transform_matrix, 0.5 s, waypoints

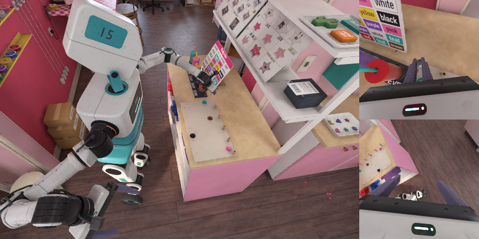R 211 -466 1191, 42 19 -89, -33 -88 -34, 128. L 583 424 944, 42 39 -82, 68 -73 0, 15. Base. Camera 378 -573 1878, -2 61 -80, 100 9 4
right matrix: 0.844 -0.331 0.422 0.211 -0.439 -0.879 0.188 -0.466 0.309 -0.344 -0.887 1.191; gripper: 0.128
left matrix: 0.600 0.683 0.417 0.583 0.561 -0.731 0.389 0.424 0.571 0.001 -0.821 0.944; gripper: 0.015
base: 0.000 0.000 0.000

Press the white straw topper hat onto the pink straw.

right matrix: 0.844 -0.331 0.422 0.211 -0.439 -0.879 0.188 -0.466 0.309 -0.343 -0.887 1.191
left matrix: 0.491 0.801 0.343 0.554 0.658 -0.599 0.457 0.577 0.571 0.001 -0.821 1.042; gripper: 0.012
